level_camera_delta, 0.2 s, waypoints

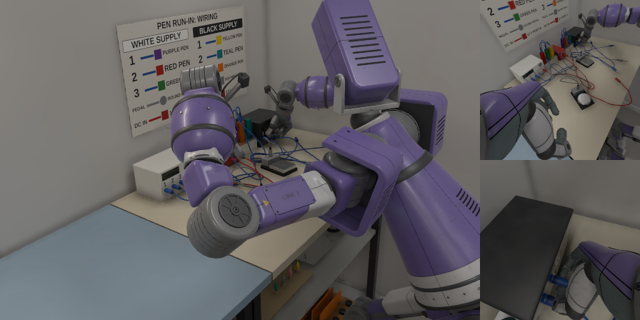R 87 628 1652, -57 82 -7, 54 44 72, 7, tips 15 31 105, 18 60 107, 7 46 62, -11 43 56. L -25 404 943, 43 90 -8, 34 -25 -91, 15, tips 17 -26 107, 17 -68 108, 6 -44 74, -10 -40 66. Base. Camera 1456, -2 40 92, 100 5 0

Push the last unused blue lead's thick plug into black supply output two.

R510487500500497500507t502497501i499506500m500499506r501497507 L500500500500500500499t500500500i500500500m500500500r500500500 B500500500
